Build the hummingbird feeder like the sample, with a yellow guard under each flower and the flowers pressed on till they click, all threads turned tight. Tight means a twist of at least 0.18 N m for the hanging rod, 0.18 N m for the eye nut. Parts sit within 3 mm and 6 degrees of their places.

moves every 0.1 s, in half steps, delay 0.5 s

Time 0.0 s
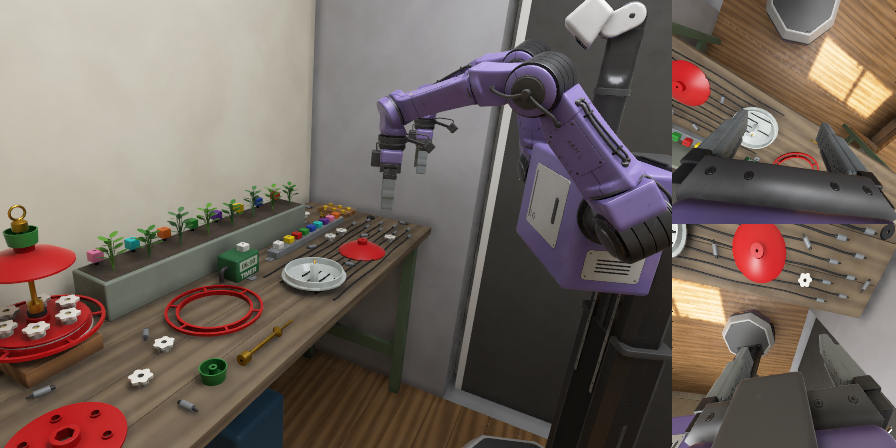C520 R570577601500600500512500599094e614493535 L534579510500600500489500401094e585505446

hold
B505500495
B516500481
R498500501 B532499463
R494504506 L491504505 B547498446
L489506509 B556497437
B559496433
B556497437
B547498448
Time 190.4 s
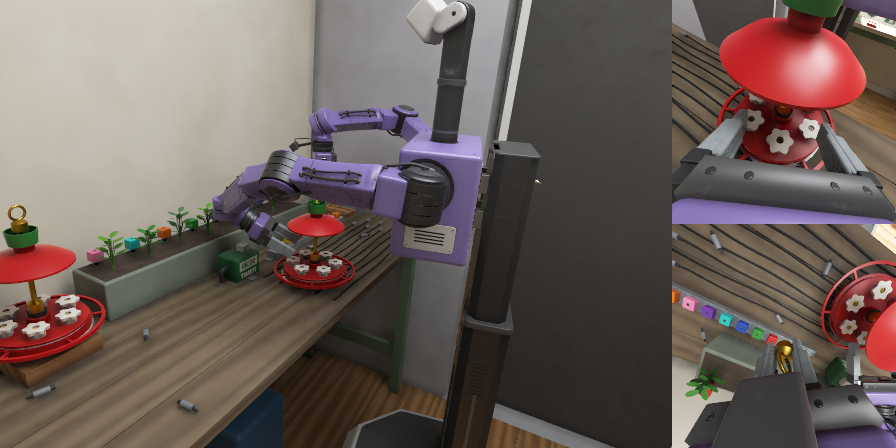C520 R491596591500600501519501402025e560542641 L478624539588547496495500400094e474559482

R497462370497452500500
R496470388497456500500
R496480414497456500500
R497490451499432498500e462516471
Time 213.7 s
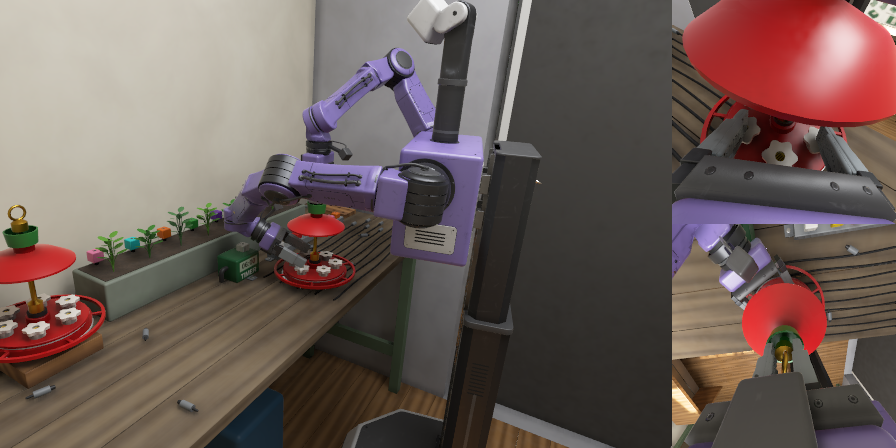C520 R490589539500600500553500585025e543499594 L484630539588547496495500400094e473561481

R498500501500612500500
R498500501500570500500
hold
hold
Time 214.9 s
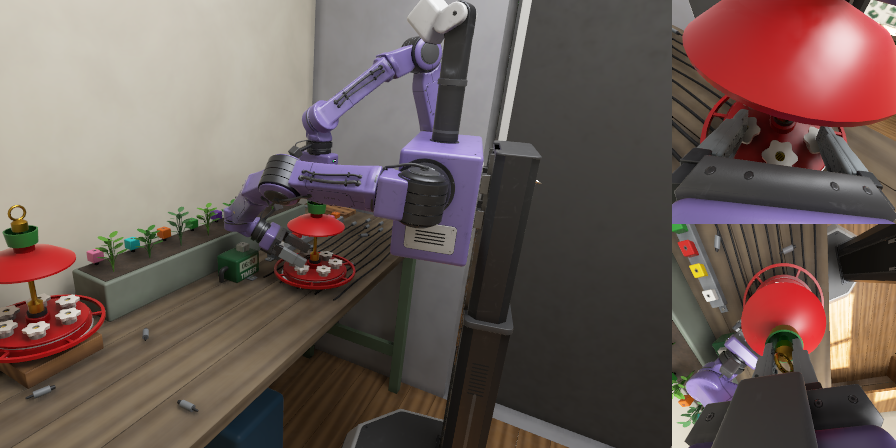C520 R490589539500600500586500449025e555491569 L484630539588547495495500400094e473561481

R500414500500460500500 L456438489501490502500
R505410503500458500500e522494544 L445434475500480500500
R523428526502464499500e526496569 L429438462500470500500
R539450556502474499500e533502601 L416446454500466500500
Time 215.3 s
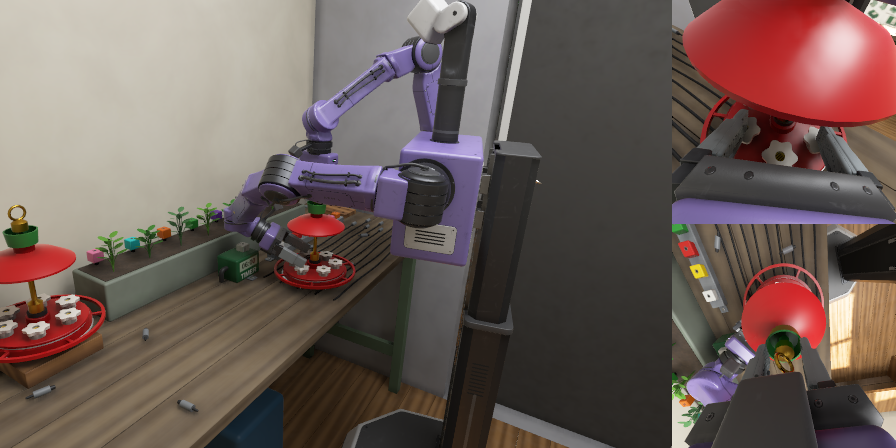C520 R490588539500600500587500450044e555491569 L484630539588547495495500400094e473561481

R548466590502478499500e543512626 L405454450500462500500
R551470613500480500500e549528640 L402462447500462500500
R543474626500478500500e549542640 L400472447500462500500
R536478630502478499500e548552633 L401484445500464500500
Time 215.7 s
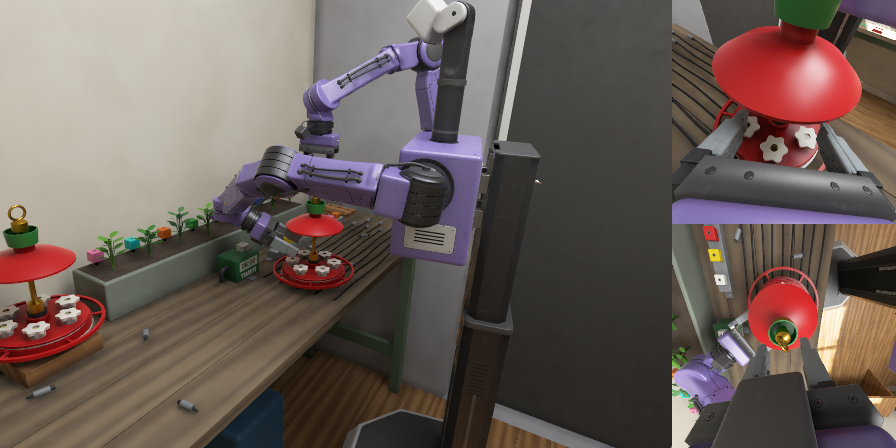C520 R490574539499600499596500471044e559489574 L477621536588547502502500400094e472556477

R524484631502478499500e541560618 L415498453499466498500
R515488633500478497500e538568607 L433508463499470498500
R507492635500478497500e528582603 L461510480500480500500
R501494637502476499500e516596602
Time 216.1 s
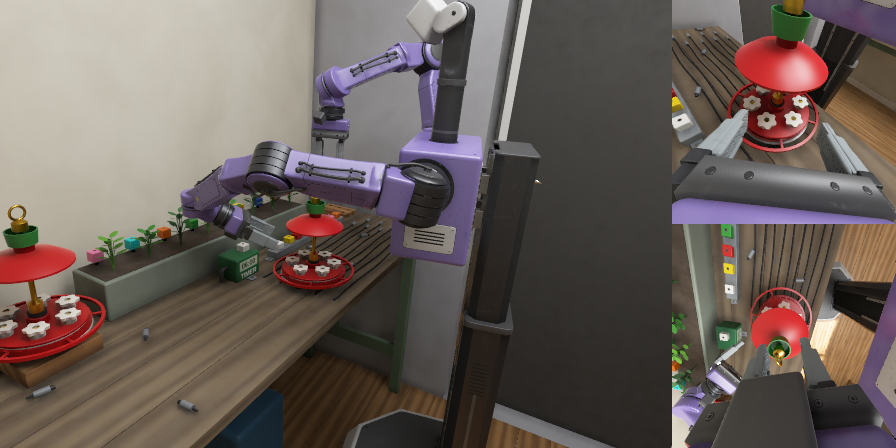C520 R498567554499600500599501485044e566491594 L460613528585547522525500403094e470551466

R492498636502476499500e506602592
R482502636503478500500e503588569
R470508633502478499500e497566545
R461512625502478499500e491544527
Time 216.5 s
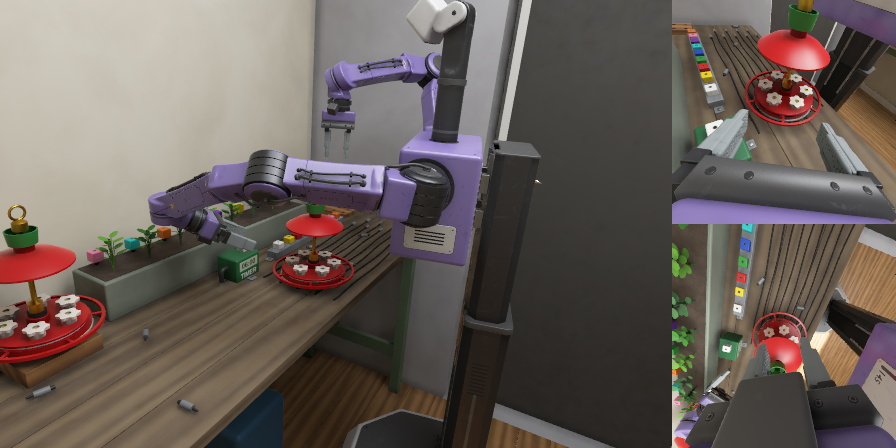C520 R502564577499600499600501498044e575501616 L446612520580547538544500410094e469554459

R458514602502480499500e482528516
R462516575503482500500e479518509
R475510543e485508504
R489506519503494500500e491504502
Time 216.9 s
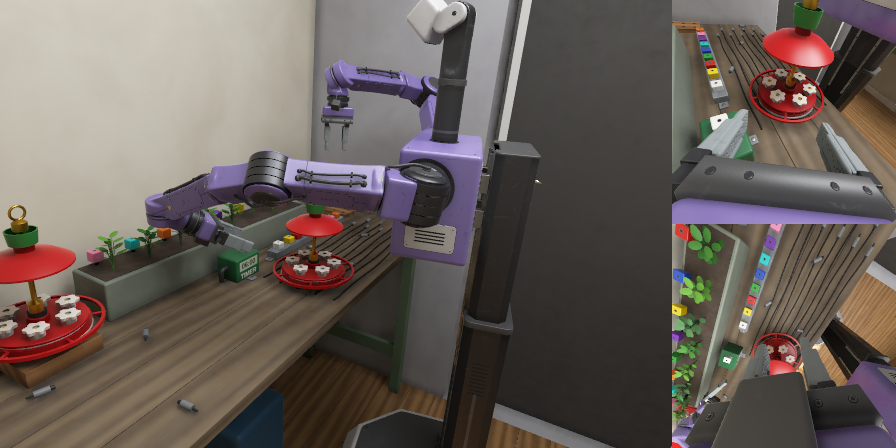C520 R501564601499600499599501513044e577518633 L445612519578547540546500411094e469555458

hold
R500500500
hold
hold
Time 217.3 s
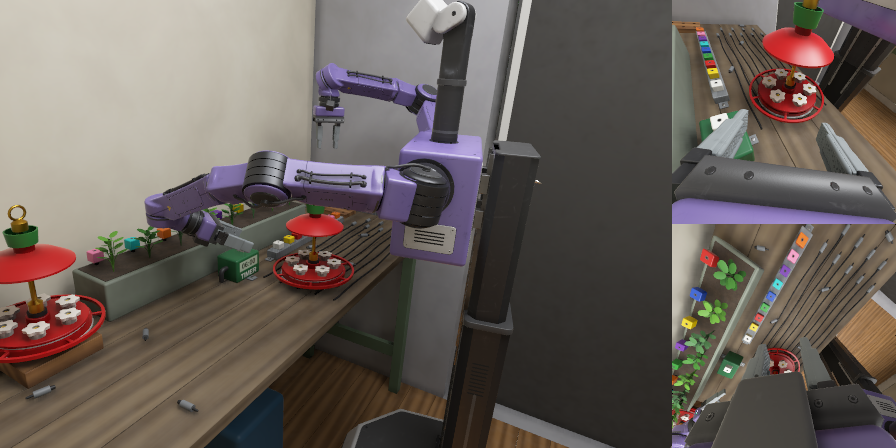C520 R494566618500600499597500525044e575524637 L444612519578547540546500411094e469555458

hold
hold
hold
hold
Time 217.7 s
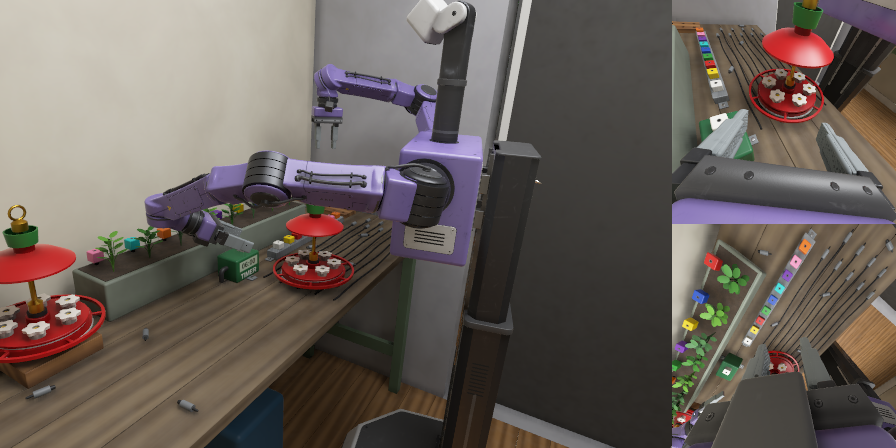C520 R493566619500600500597500526044e574525637 L445612519578547540545500411094e469555458

hold
hold
hold
hold
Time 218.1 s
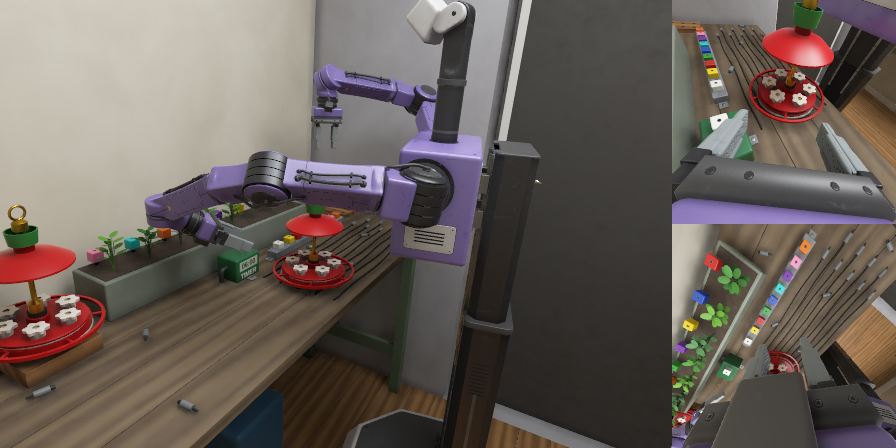C520 R493566619500600500597500526044e574525637 L444612519578547540545500411094e469555458

hold
hold
hold
hold
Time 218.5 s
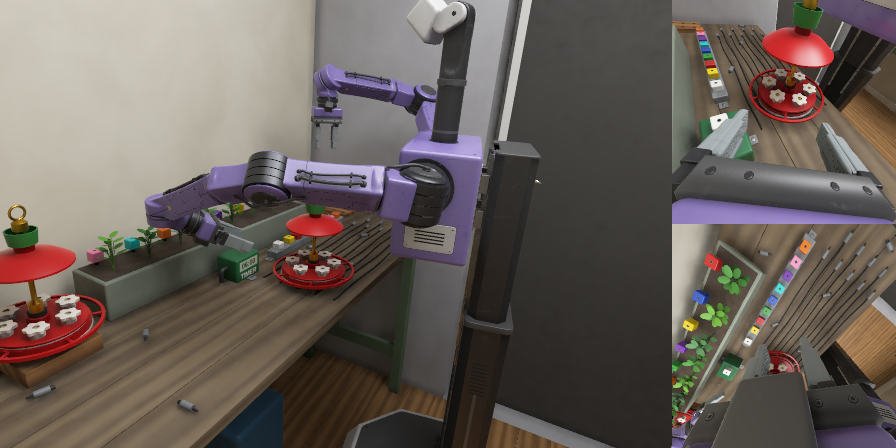C520 R493566619500600500597500526044e574525637 L444612519578547540545500411094e469555458

done
